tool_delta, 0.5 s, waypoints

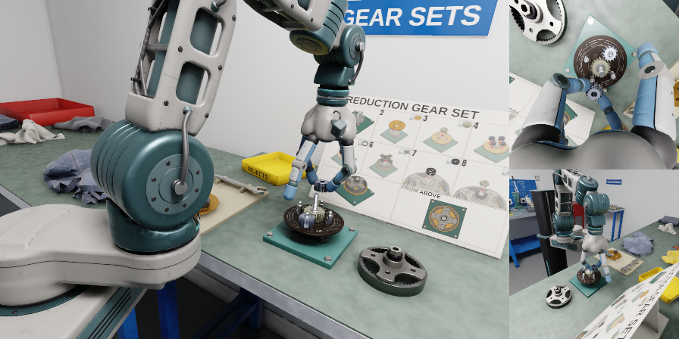R 150 251 603, 0 100 1, -65 0 76, 25, tips 0 -22 157, 99 0 155, 0 22 157, -108 0 151. Base. Camera 371, 1 36 93, 100 -4 0

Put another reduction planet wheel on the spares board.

R547593479500500556485t500509496i499500501m500487494r505500503 B500500500
